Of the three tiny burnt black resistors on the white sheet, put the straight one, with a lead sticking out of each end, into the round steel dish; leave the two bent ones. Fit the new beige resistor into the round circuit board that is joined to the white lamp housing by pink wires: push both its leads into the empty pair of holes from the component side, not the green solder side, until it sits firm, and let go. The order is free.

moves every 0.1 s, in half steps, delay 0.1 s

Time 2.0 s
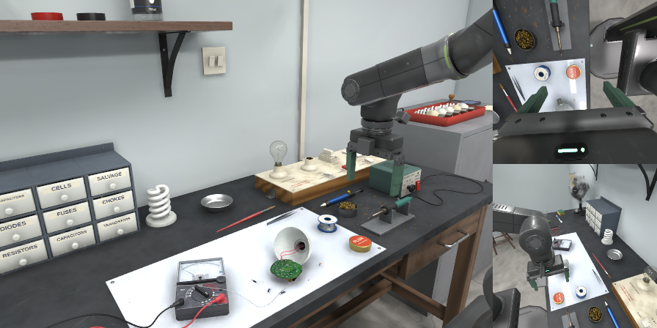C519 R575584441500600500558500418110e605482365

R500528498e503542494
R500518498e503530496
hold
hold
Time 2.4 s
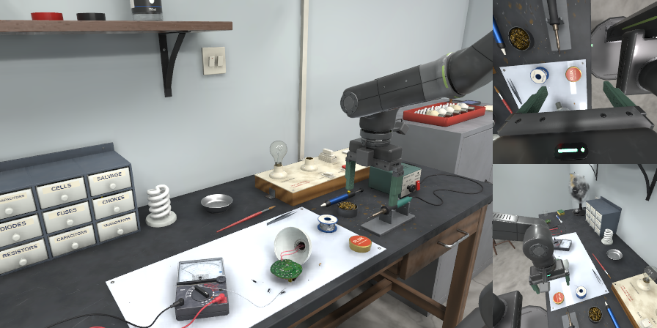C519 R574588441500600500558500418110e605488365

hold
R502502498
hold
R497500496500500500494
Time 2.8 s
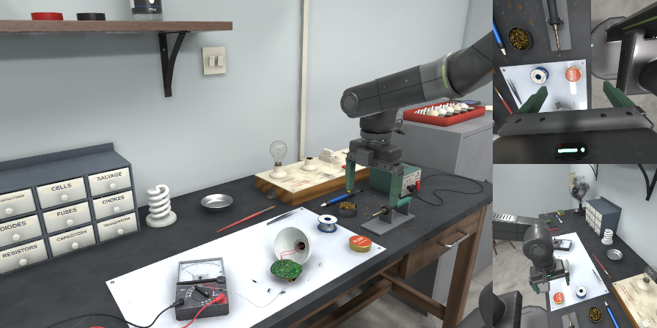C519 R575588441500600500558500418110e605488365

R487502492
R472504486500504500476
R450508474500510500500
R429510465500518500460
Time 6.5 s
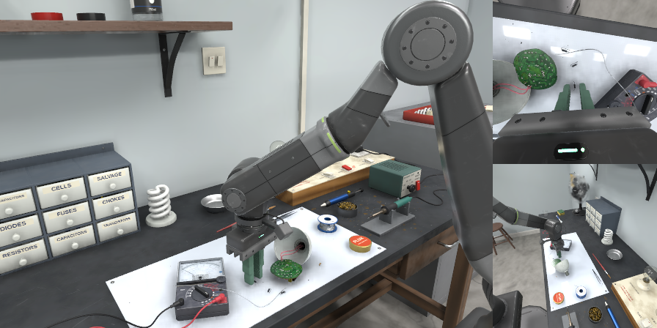C519 R503621410500600500433500426018e562501373

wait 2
R502500498
R502502498
R502502500
R502502500
R502502500
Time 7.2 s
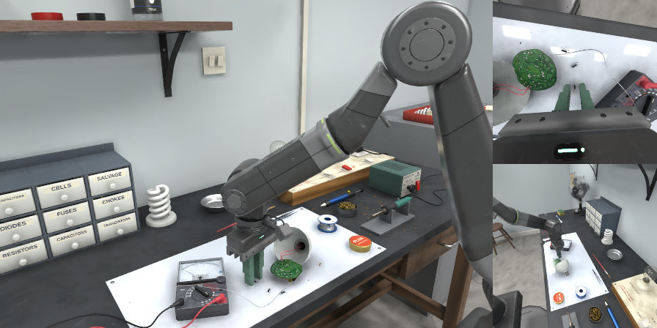C519 R503622410500600500433500426018e561501373

R502502498
R500502498
R500502500
R502502500
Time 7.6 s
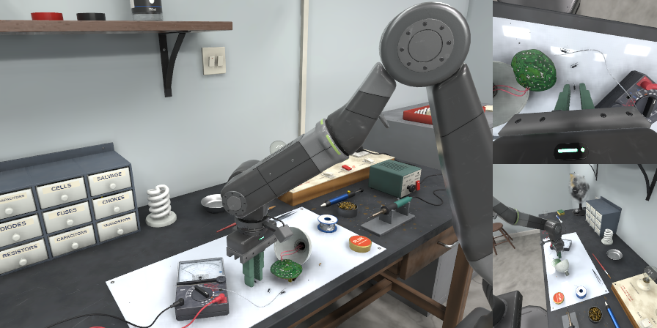C519 R503623409500600500433500426018e561501373

R502504500
hold
R502498500
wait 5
R502500498500500500482
hold
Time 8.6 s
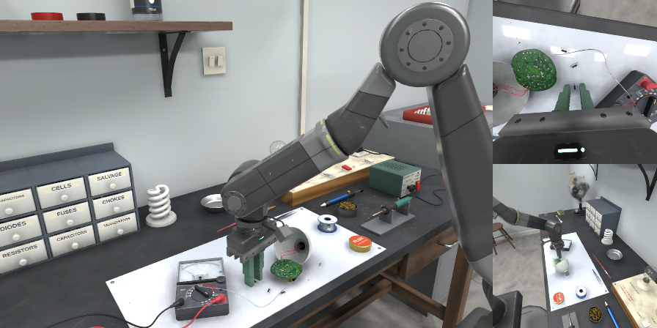C519 R503623409500600500433500426018e561501373

hold
hold
hold
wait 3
R501484506
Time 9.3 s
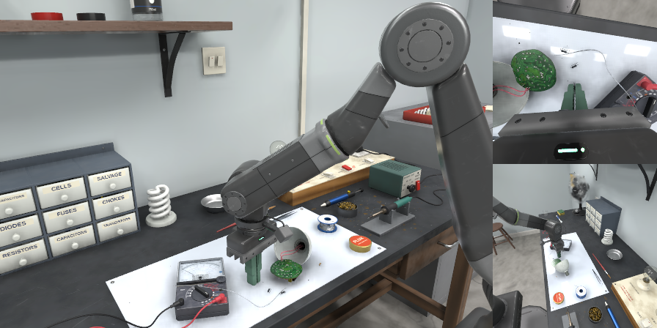C519 R503623409500600500433500426002e561501373

R498468514
R492448529502502502500
R484436549503502504500
R479432571504502503500
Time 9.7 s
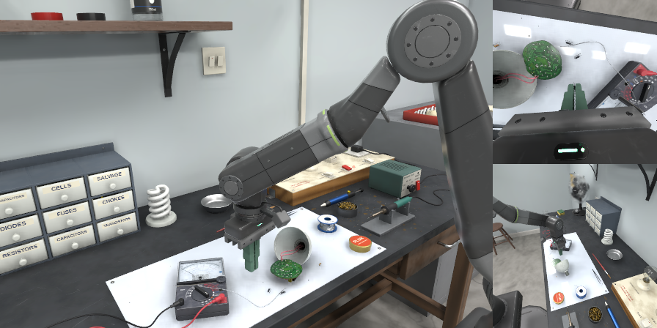C519 R501613416499600501432500426002e564499374

R474438590504502503500
R470450603505504505500
R469460611507504507500
R467470613507502505500
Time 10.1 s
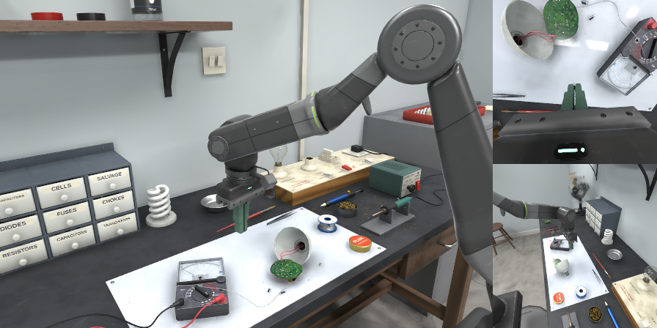C519 R495602437495600504431500428002e562502382

R465478616507502505500
R465486618507504507500
R467490617507504507500
R467496615507502505500
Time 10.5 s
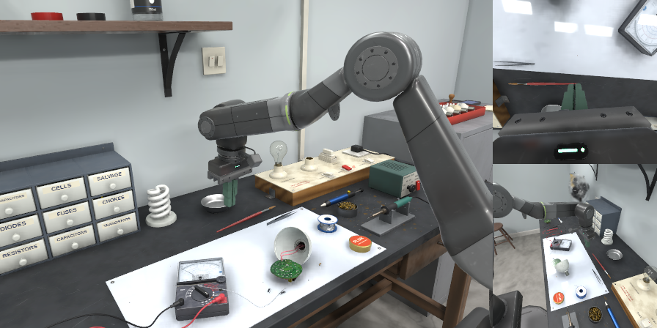C519 R487598463492599508429500430002e554511395

R465502616507502505500
R465510616507504507500
R467518611507504507500
R471528599507502505500
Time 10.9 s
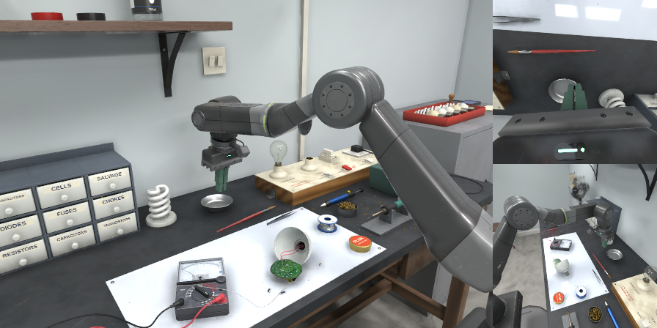C519 R480600488488598513427500431002e546527410

R475534582505502505500
R483530555
R492524531
R498510512
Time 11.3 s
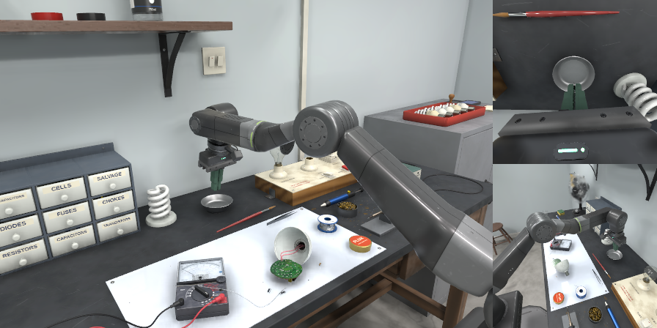C519 R476607501486598515427500432002e541541419

hold
R500498498
hold
R502502498
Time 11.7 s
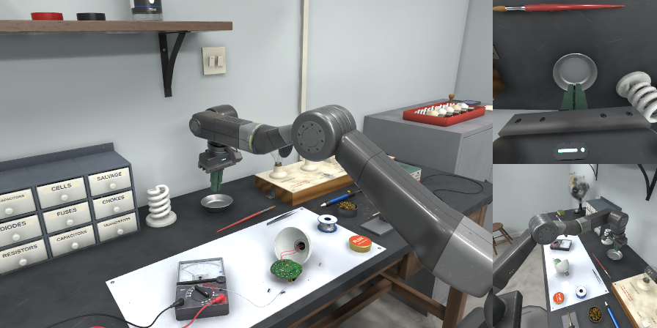C519 R476608502486598515427500432002e540542420

R501508496
R503520496
R503536494
R503546494
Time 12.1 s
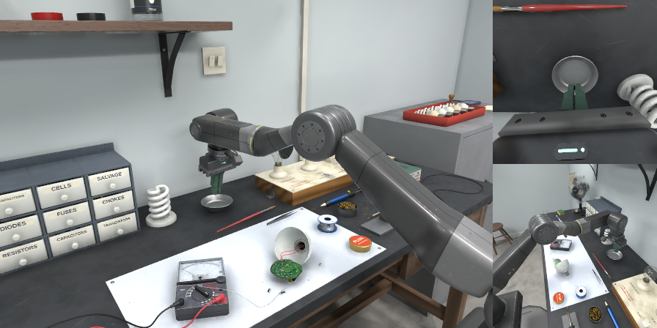C519 R476612501486598515427500432002e540542420

R503544494
R503534496
R501520496
R500510498502500500512
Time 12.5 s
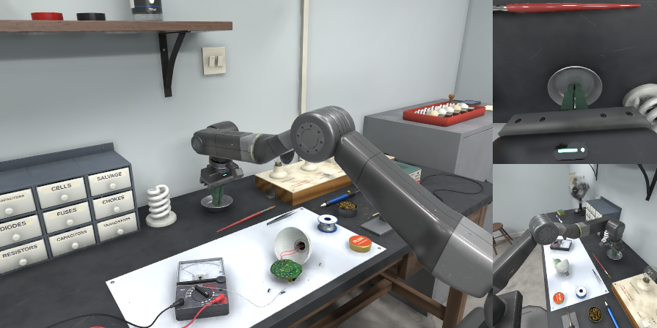C519 R476620501486598515427500432002e540543420

hold
R502500498
hold
hold
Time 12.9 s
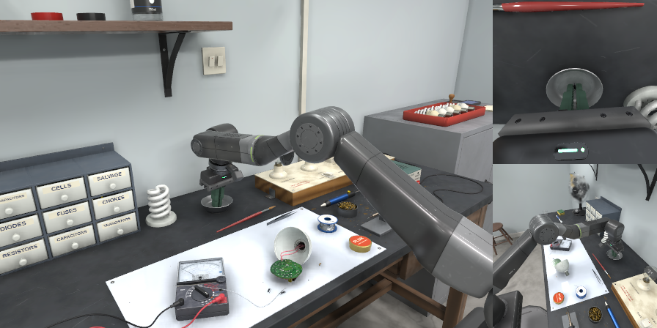C519 R476621501486598516427501432014e540543420

hold
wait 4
R502488498
R502476498
R509458493498502500500
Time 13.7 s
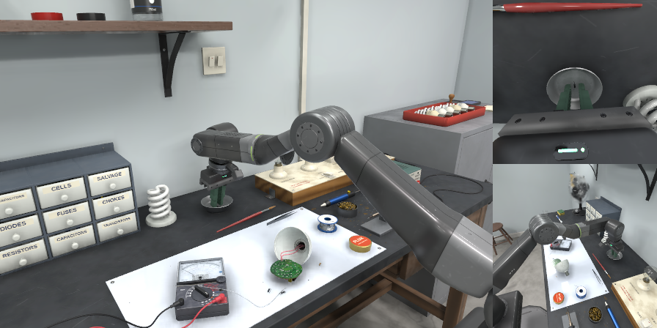C519 R476618501486598516427501432014e540542419

R520444483494506501500
R540438466488516500500
R558444448480524499500
R574456432470534500500
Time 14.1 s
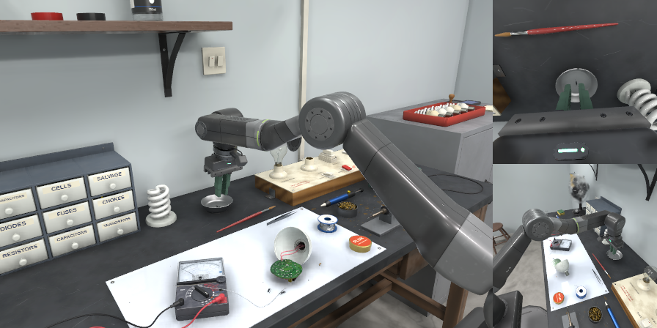C519 R484607494487599508420495440014e546532416

R586468422464542499500
R593480415461546497500
R593486413459546497500
R591492413459548497500
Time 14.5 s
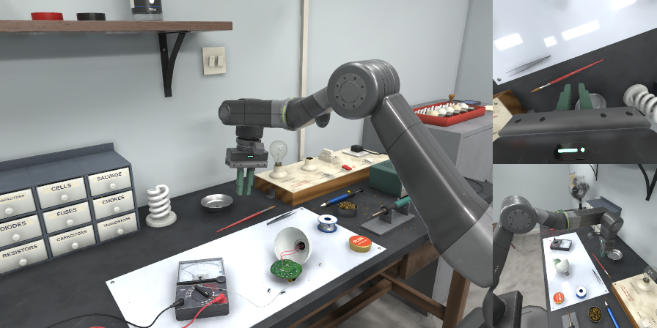C519 R503602477487598485405483472014e559517411

R589496411459548497500
R589500411459546497500
R589502411457546498500
R587506412457548498500
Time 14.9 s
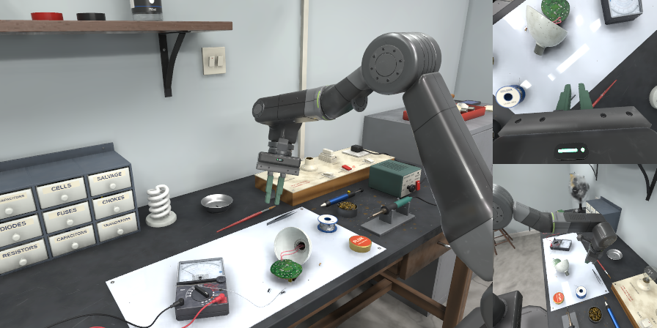C519 R522602458479590463402482512014e573507405

R585510412459548497500
R581516412461546497500
R575524415461542497500
R562534423467536498500
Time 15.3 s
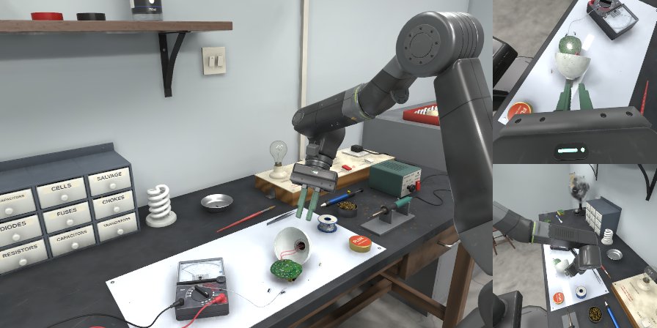C519 R539605439464577448413492548014e584501401

R547538433476528499500
R530534452486516498500
R516524470492508499500
R506514485
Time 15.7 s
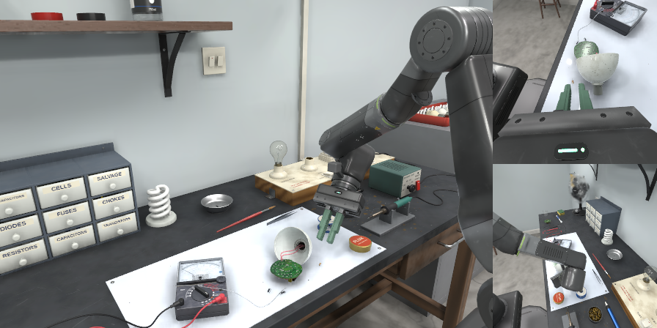C519 R546612429457571444420499561014e588500402

hold
hold
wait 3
R498500498
hold
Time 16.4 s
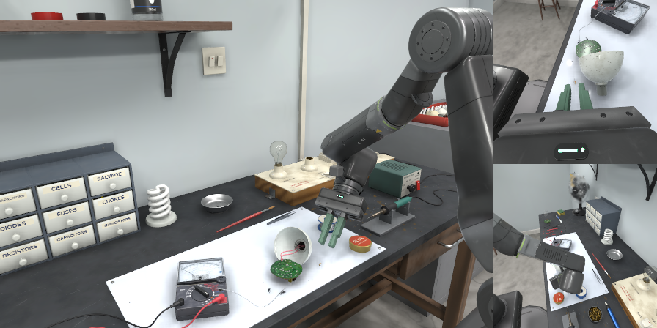C519 R546613428457570444421500561014e587500402

hold
hold
R497504494
R494508489
R490516483
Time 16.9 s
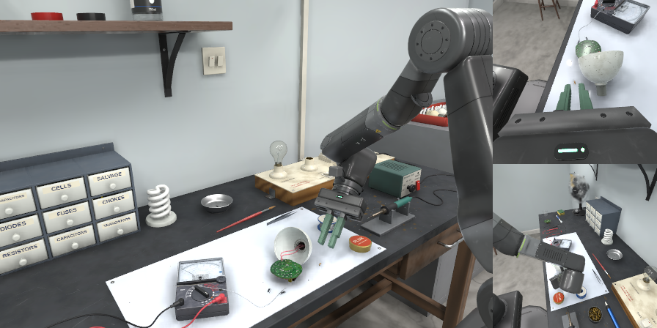C519 R546614428457570444421500561014e587501402

R487522482
R485524482500498498500
R487522482
R490516485
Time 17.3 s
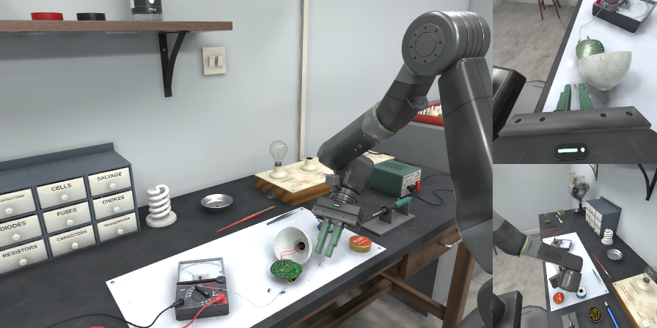C519 R543619425458571443420500560014e584502404

R495510491
R497506494
R497504496
hold
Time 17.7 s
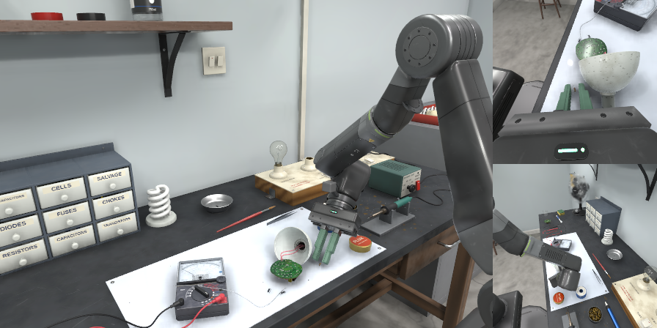C519 R542621423458571443420500560014e583503404

hold
R502498498500500500486
hold
hold
R500500498
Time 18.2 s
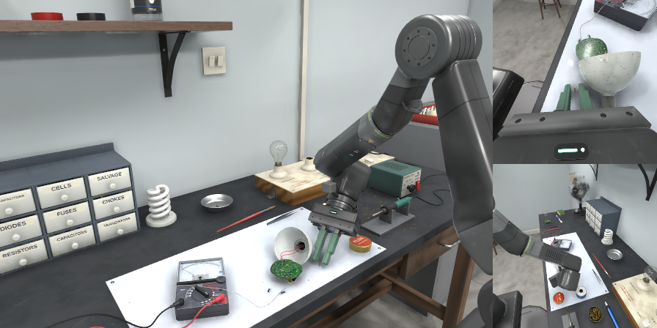C519 R542621423458571443420500560004e583503404

hold
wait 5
R503496496
R507492491
R519478477
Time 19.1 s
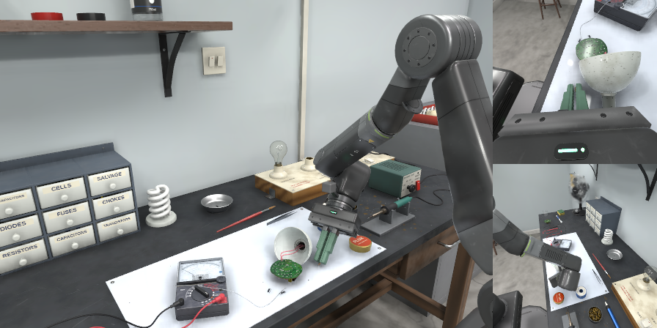C519 R542620422458571443420501560004e583502403

R527462464502498500500
R532446449506490499500
R526440440510476497500
R514448442517452492500
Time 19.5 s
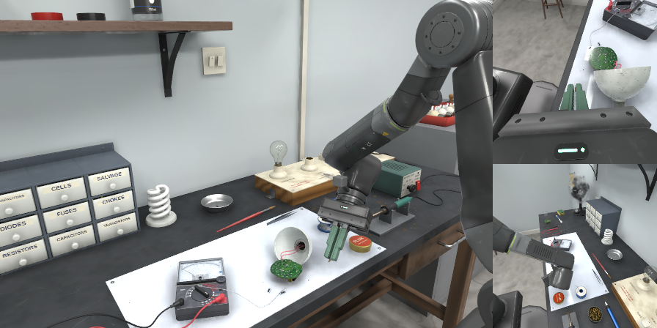C519 R548612414461573443417499556004e590494389

R503462451523430489500
R497474464526414486500
R496482472527406488500
R493488481525402491500
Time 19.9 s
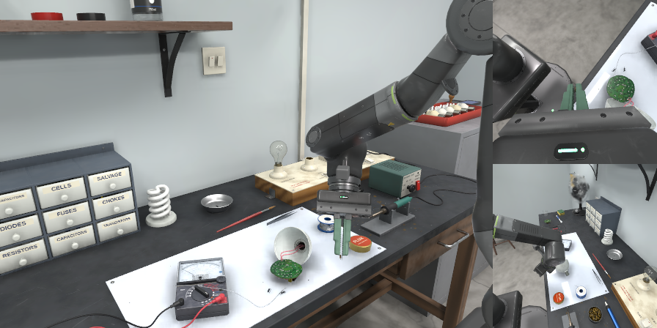C519 R549604405499584446400501505004e587492377

R492492487521402491500
R490496489517400492500
R489498491515400492500
R487498496513400490500
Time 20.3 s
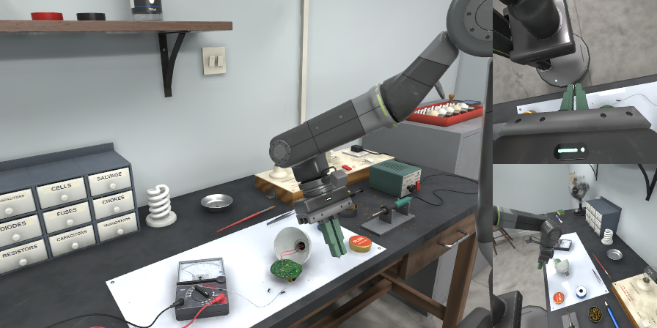C519 R547603402536589473424512436004e581492370

R484500498511400488500
R482502498506400487500
R480504499504402485500
R480506501504402483500
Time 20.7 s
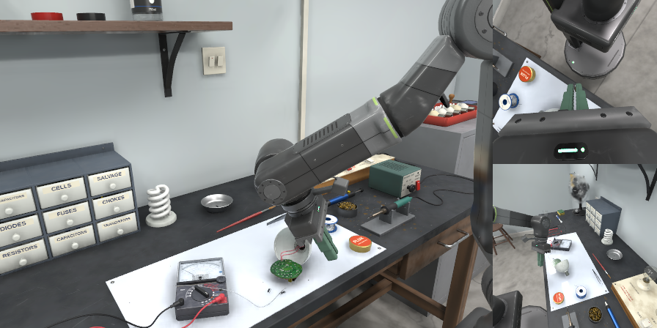C519 R543603402549586513489521403004e577493363

R478508501504400483500
R476512499504400481500
R474516500503402479500
R474522500503402475500
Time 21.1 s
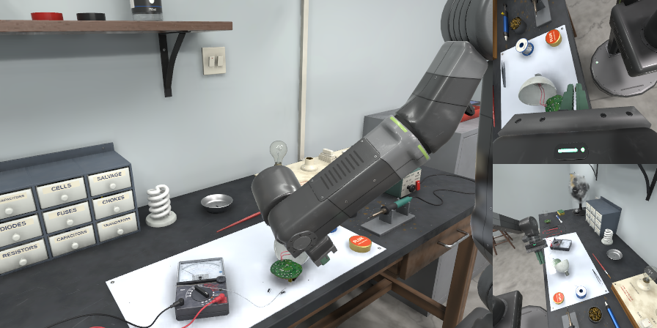C519 R538605402537579549561520423004e577493357

R473528498505404475500
R473540498505412477500
R477550497505424479500
R484552498504448485500
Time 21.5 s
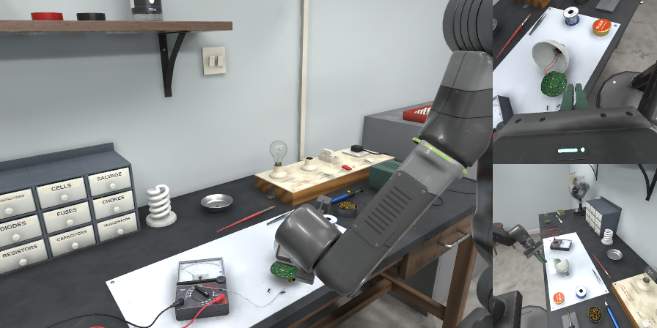C519 R532612402510572569598506480004e573494355

R492544497501470492500
R498528498
R500512500500496500510
hold
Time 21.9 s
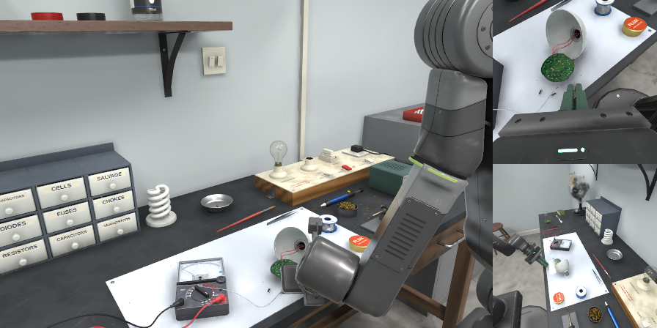C519 R530621401500571571600500500004e567497355

R502500500
hold
hold
hold
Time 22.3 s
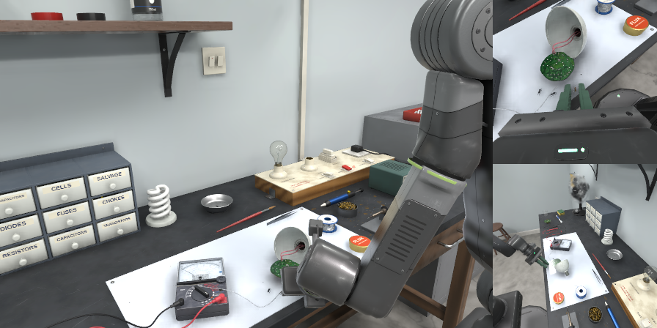C519 R530621401499571571600500501014e566497355

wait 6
R502500502
hold
hold
hold
R502492500
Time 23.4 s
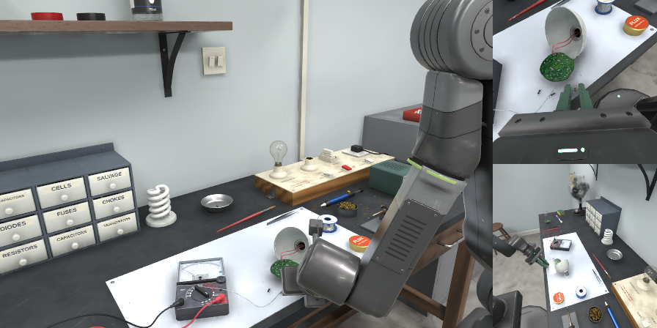C519 R530621402499571571600500501014e566497355

R500484500500502500520
R494470503502510500500
R489456506506518497540
R481448511508534497540
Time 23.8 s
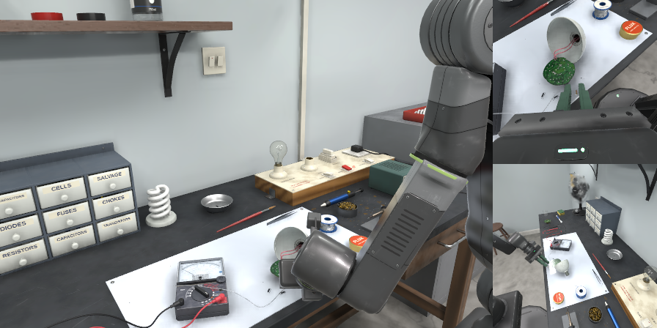C519 R529615403505569572600499494032e570495355

R474450516511552494540
R466464521515570492530
R464482521517578492500
R468500520517572492500
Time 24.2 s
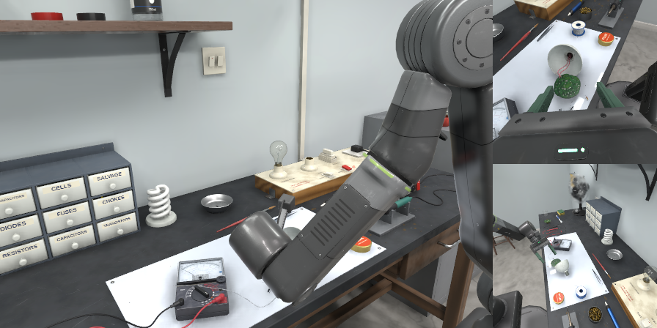C519 R522607407542562567586498449084e556502356

R477510521515560492500
R486514518511542494500
R495512511506526499500
R501506504504512499500
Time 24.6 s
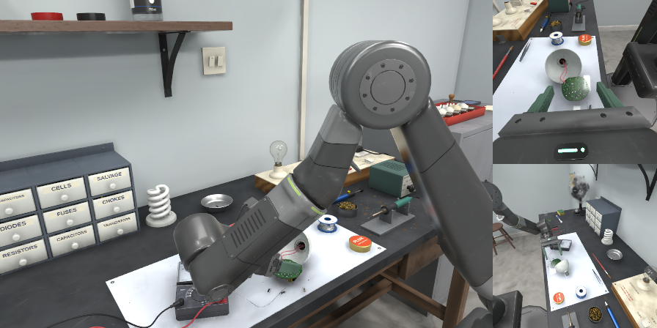C519 R518610410565555553564500423084e542512361

hold
hold
hold
hold
R504504501
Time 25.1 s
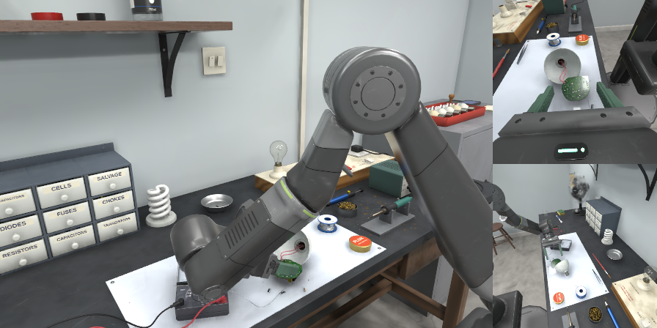C519 R518610410566554553563500422084e541513362

R508508503
R513516508
R515522510
R518526512
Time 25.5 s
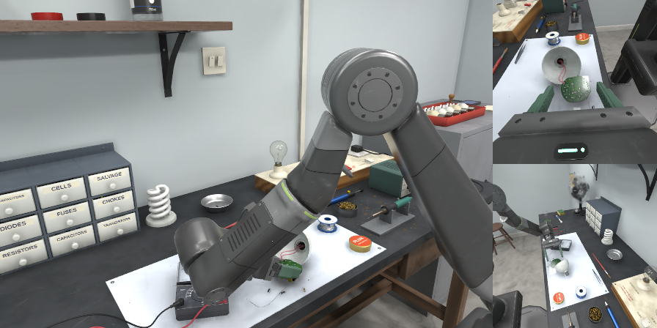C519 R520614412566554553563500422084e540514363

R517524510
R513520508
R511512505
hold
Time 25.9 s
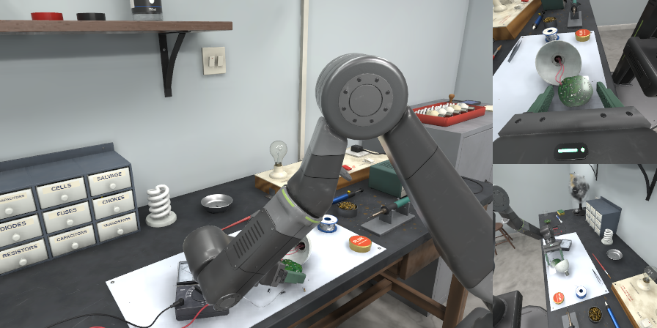C519 R523618414566554553563500422084e538515364

hold
R502498500500500502497
hold
R502500500500500500500
hold
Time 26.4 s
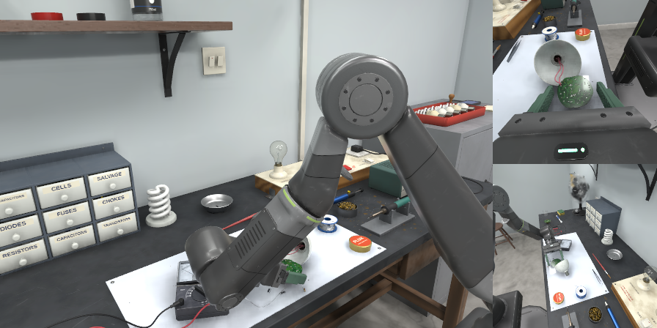C519 R523618414565554553563501422081e538515364

R502498500500500500497
hold
R502498500500500500497
hold
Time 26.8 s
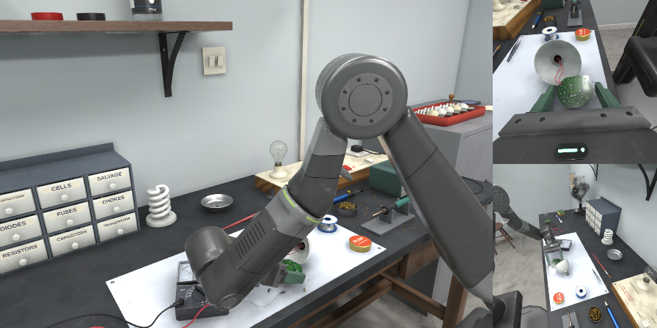C519 R523618414565554553563500422074e538515364

R502500498500500500497
hold
R502498500500500500497
hold
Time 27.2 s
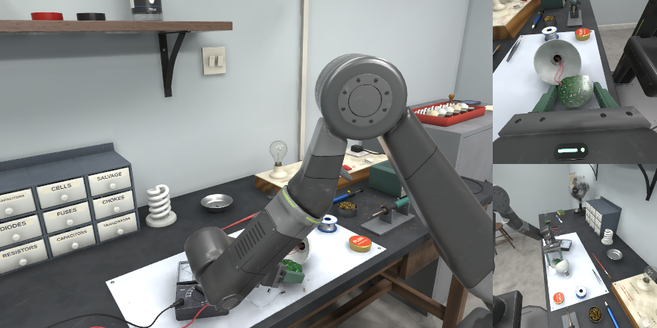C519 R523618414565554553563500422068e538515364

R502498500500500500497
hold
R502498500500500500497
hold
R502500500500500502497
